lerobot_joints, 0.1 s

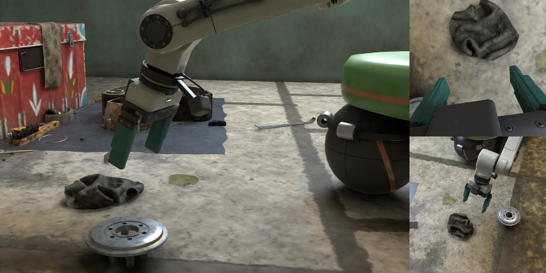R joints 56 0 -1 73 -5 -52 13, 509 -388 104, 15 -33 -93, -91 -42 0, 94. Torso joints 13. Camera 902 277 326, -61 -75 -25, -78 63 1
{"j1.pos": 55.6, "j2.pos": -0.2, "j3.pos": -1.1, "j4.pos": 72.7, "j5.pos": -4.8, "j6.pos": -51.8, "j7.pos": 13.1, "grip.pos": 100, "t1.pos": 12.6}

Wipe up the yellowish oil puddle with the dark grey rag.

{"j1.pos": 55.7, "j2.pos": -0.2, "j3.pos": -1.1, "j4.pos": 72.6, "j5.pos": -4.8, "j6.pos": -51.8, "j7.pos": 13.1, "grip.pos": 100, "t1.pos": 12.6}
